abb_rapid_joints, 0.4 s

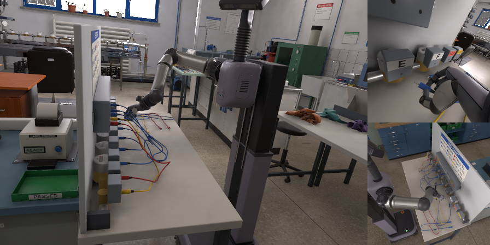R joints 105 33 45 108 42 69 -13, 556 -132 906, 44 24 -87, 47 -88 0, 2, tips 14 28 90, 16 47 91, 6 38 52, -9 36 47. Torso joints 816. Base. Camera 643 1133 1352, -28 -90 -32, -96 26 10
MoveAbsJ [105.0,33.3,45.2,107.6,41.9,68.9,-12.8], vmax, fine, tool0;
g_MoveTo 1.7;
Set_thumb [14.3,28.4,89.9];
Set_index [15.8,47.3,91.5];
Set_middle [5.7,38.1,52.5];
Set_ring [-9.1,35.8,47.2];
Set_torso [816.1];
Set_base [0.0,0.0,0.0];

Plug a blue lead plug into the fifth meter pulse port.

MoveAbsJ [100.6,21.5,52.5,98.0,58.1,84.7,-3.0], vmax, fine, tool0;
g_MoveTo 0.5;
Set_thumb [17.0,43.7,80.9];
Set_index [18.5,32.5,81.6];
Set_middle [5.7,38.2,52.4];
Set_ring [-9.1,35.9,47.3];
Set_base [0.0,0.1,0.0];
